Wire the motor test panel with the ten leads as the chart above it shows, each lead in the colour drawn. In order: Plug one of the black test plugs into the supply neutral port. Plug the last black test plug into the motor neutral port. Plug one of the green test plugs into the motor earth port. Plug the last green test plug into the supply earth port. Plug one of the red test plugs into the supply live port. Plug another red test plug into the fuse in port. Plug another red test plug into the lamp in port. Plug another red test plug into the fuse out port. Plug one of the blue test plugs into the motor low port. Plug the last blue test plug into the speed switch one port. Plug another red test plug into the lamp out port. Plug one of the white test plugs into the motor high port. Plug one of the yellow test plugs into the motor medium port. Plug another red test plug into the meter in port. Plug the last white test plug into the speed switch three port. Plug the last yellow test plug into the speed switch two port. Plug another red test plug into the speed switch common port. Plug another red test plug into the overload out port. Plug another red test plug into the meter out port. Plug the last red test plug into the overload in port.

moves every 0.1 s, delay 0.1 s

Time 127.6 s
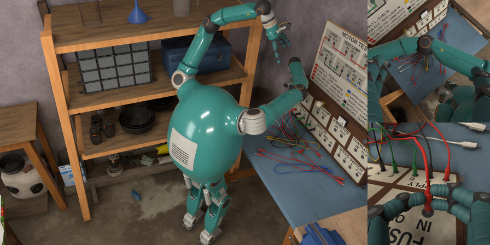C542 R678799643525595481464527589004t500488630i512509631m488510631e647745581 L618688585551585488457513410126t500575645i512426647m488426647e536674633

R513499504
R514500504
R513500503
R513500503
hold
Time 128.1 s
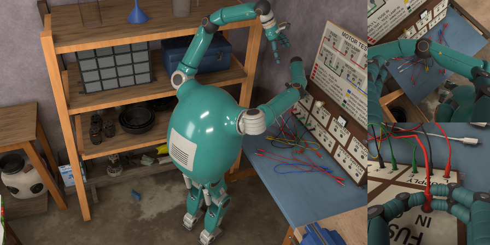C542 R680799643524595481464527589004t500488630i512509631m488509631e646745583 L617688585551585488457513410126t500575645i512426647m488426647e536674633

R508500502
R504500500
R503500500
hold
hold
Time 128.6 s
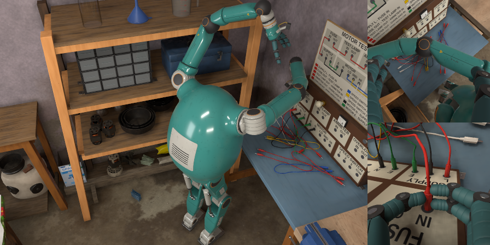C542 R680799643525595481464527589004t500488630i512509631m488510631e647745582 L618688585551585488457513410126t500575645i512426647m488426647e536674633

R502500500i500487492e501496499
R500500499t500511492i500491495m500491494
R499500499t500501498i500501498m500500498
R498498500t500494501i500507500m500507500
R493493500t500493501i500508500m500508500
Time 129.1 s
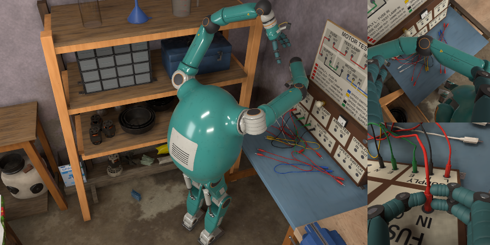C542 R679799643525595481465527590006t500488629i512511630m488511630e648743581 L618688585551585488457513410126t500575645i512426647m488426647e536674633

R486487499t500493501i500507501m500507500
R477482497t500497499i500503500m500503500
R468481494i500501500
R460483490e507484488
R455487487e505476488
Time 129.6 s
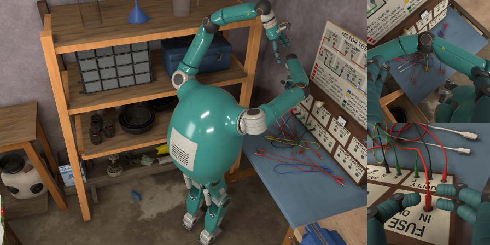C542 R668791642525595482465527590019t500481629i512518631m488518631e650738577 L618688585551585488457513410126t500575645i512426647m488426647e536674633

R454490485e502476490
R456492485e499478493
R464494488e497481496
R472495491e497487499
R484497495
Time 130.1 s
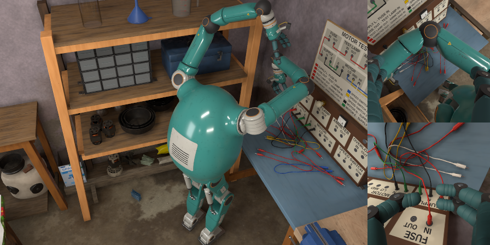C542 R646786634526595482465527590020t500481629i512518631m488518631e650727573 L618688585551585488457513410126t500575645i512426647m488426647e536674633

hold
hold
hold
B500500499
B503497489
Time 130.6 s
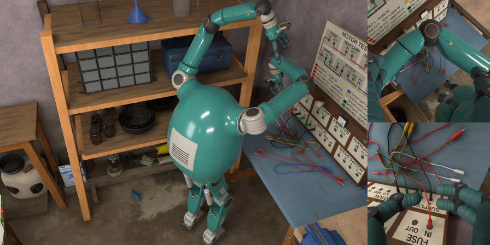C542 R643786634525595482465526590020t500481629i512518631m488518631e650727573 L618688585551585488457513410126t500575645i512426647m488426647e536674633

B507492472
B511486455
B513483446
B512483446
B510487455
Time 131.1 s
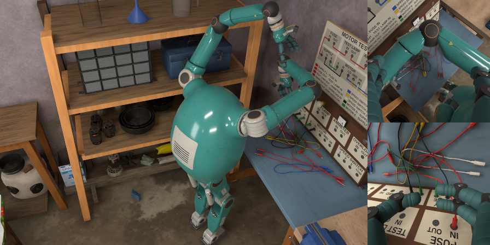C542 R659786617522595478477526594020t500481629i512518631m488518631e658727554 L628688573549585481446513417126t500575645i512426647m488426647e555674631

B506493473
hold
hold
hold
hold
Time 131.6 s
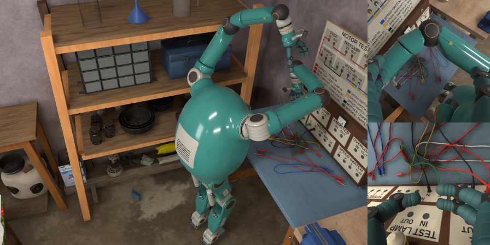C542 R665786609521595477484526595020t500481629i512518631m488518631e660727548 L631688567548585478440513421126t500575645i512426647m488426647e561674629

hold
hold
hold
hold
hold
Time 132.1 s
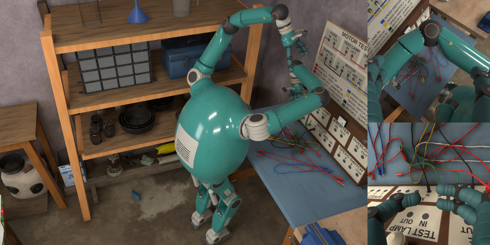C542 R665786609521595477484527595020t500481629i512518631m488518631e660727548 L631688566548585478440513421126t500575645i512426647m488426647e561674629

hold
R504503490
R508507478
R513511466
R517513457
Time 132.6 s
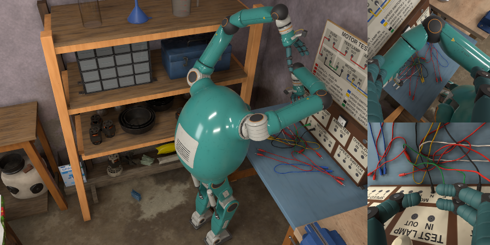C542 R668789601521595477484526595020t500481629i512518631m488518631e663728540 L631688566548585478440513421126t500575645i512426647m488426647e561674629

R519515451
R519516450e506503450
R519516449e503502450
R519516449500501500500e500503450
R520517448501506500500e497505450
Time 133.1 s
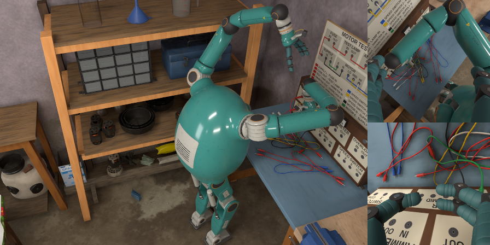C542 R678797573521595477484526595020t500481629i512518631m488518631e666730513 L631688566548585478440513421126t500575645i512426647m488426647e561675630

R520515448503512500500
R520515449506520500500
R520516448508525499500
R520516448508528497500
R520516448508528497500
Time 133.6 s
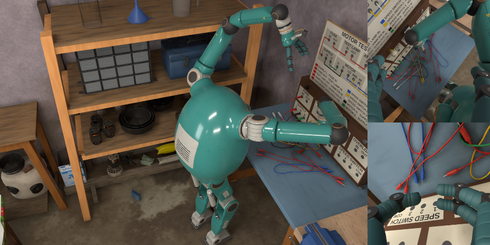C542 R689806546515597482520515597020t500481629i512518631m488518631e660733486 L631688566548585478440513421126t500575645i512426647m488426647e561674629

R520516449507528496500
R520517449507528495500
R520520451507528494500
R521525455506527494500
R522533467504525494500e496505493
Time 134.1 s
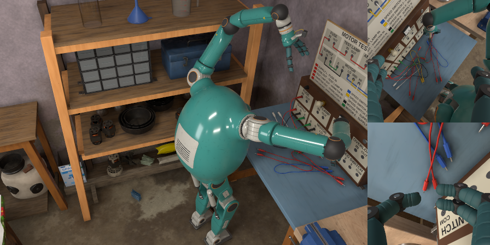C542 R700816519515598487566500575020t500481629i512518631m488518631e650734470 L631688566548585478440513421126t500575645i512426647m488426647e561674629

R520538481503521495500e506509505
R516534495502512497500
R511527501
R505514502
R501505500
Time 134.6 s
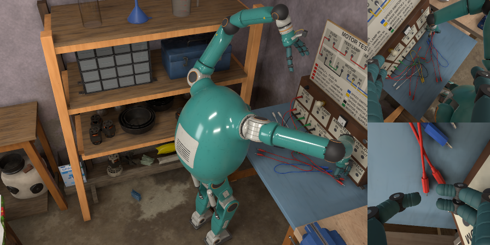C542 R707832515517598487580494560020t500481629i512518631m488518631e653739474 L631688566548585478440513421126t500575645i512426647m488426647e561674629

R500500500
hold
hold
hold
R498509498
R496517496500499499500
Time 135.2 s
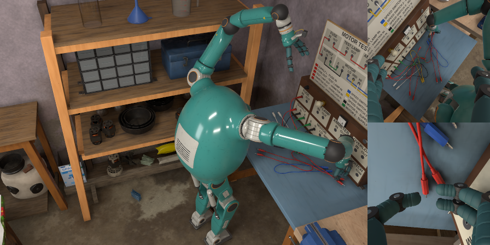C542 R707832515517598487580494560020t500481629i512518631m488518631e653739474 L631688566548585478440513421126t500575645i512426647m488426647e561674629

R497518497
R498513498
R497508497500503500500
R494506495500506500500
R492506494500510501500
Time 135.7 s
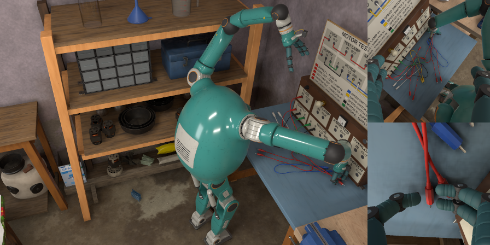C542 R706839513518597487581493559019t500481629i512517629m488518631e654742473 L631688566548585478440513421126t500575645i512426647m488426647e561674629

R492506494500513501500
R492503494500514500500
R492502494499512500500i500500501
R495503496499508501500i500500501
R498505499
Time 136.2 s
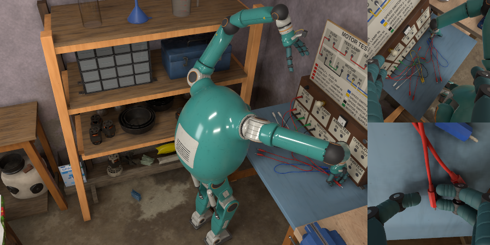C542 R702840510515598484591493542020t500481629i512518630m488518631e653742472 L631688566548585478440513421126t500575645i512426647m488426647e561674629

R500504500
Ri500501501
hold
hold
Ri500502502
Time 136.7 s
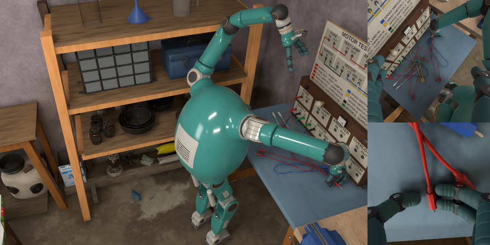C542 R701841510514598483592493539019t500481629i512516630m488518631e653742473 L631688566548585478440513421126t500575645i512426647m488426647e561674629

hold
hold
R499501502i500503502
hold
hold
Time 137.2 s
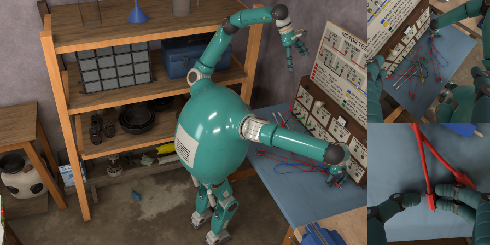C542 R701841510514598483592494539019t500481629i512516630m488518631e653742473 L631688566548585478440513421126t500575645i512426647m488426647e561674629

hold
Rt500505500i500497501m500495500
Ri500496501
Ri500496501m500495500
Rt500503501i500495501m500495500
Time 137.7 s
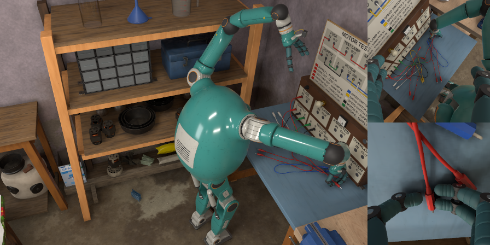C542 R701841510514598483592494539012t500485629i512514630m488514631e653742473 L631688566548585478440513421126t500575645i512426647m488426647e561674629

Rt500503501i500496501m500495500
Rt500498500i500495500m500500499
Ri500495500m500501499
Rt500501499i500499500m500498499
Rt500509495i500497498m500493497
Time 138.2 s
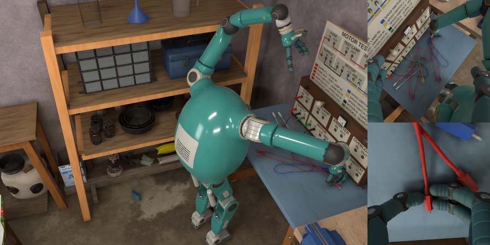C542 R701841511514598483592494539009t500484629i512508630m488512630e653742473 L631688566548585478440513421126t500575645i512426647m488426647e561674629

Rt500515492i500493496m500488495
R500498499t500516490i500490494m500487493
R500491500i500489494
R500480500t500515490i500488493m500486492
R497470499t500516490
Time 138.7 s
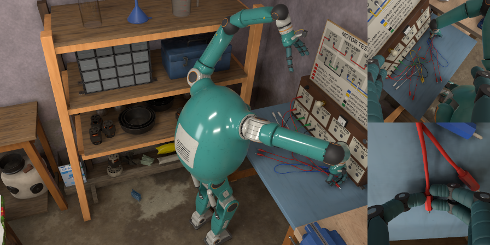C542 R701839510514598483592494539005t500487629i512509630m488511630e652741472 L631688566548585478440513421126t500575645i512426647m488426647e561674629

R492464498
R487462496
R484463495
R484470495
R487479496
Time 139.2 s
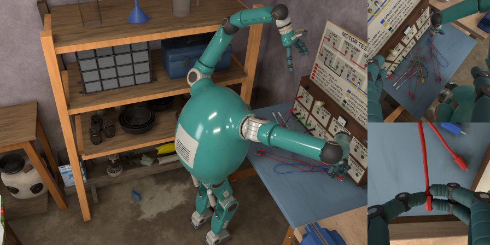C542 R695820509514598483592493539005t500488629i512509631m488511631e644732464 L631688566548585478440513421126t500575645i512426647m488426647e561674629

R493490497
R498497499
hold
hold
B501500500
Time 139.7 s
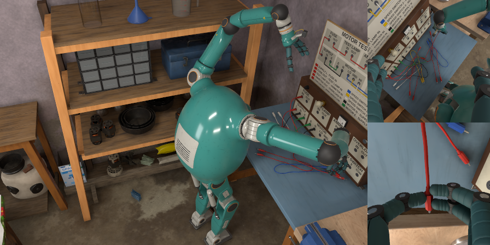C542 R693816508514598483592494539005t500488629i512509631m488511631e642731463 L631688566548585478440513421126t500575645i512426647m488426647e561674629

B507499500
B513498499
B512499499
hold
hold
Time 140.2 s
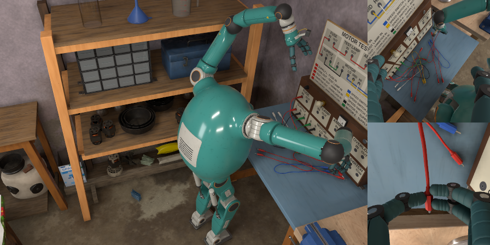C542 R697817510513598483592494539005t500488629i512509631m488511631e646731465 L637689569547585478440513421126t500575645i512426647m488426647e565675631

hold
hold
hold
hold
hold
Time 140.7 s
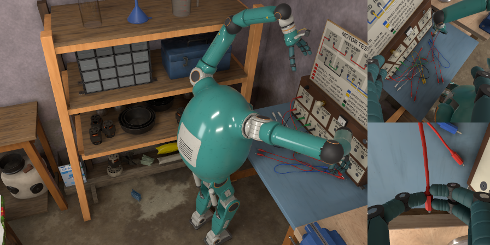C542 R696816509514598483592494539005t500488629i512509631m488511631e646731464 L635688568548585478440513421126t500575645i512426647m488426647e564674631

hold
hold
hold
R496498509
R491495519500499501500
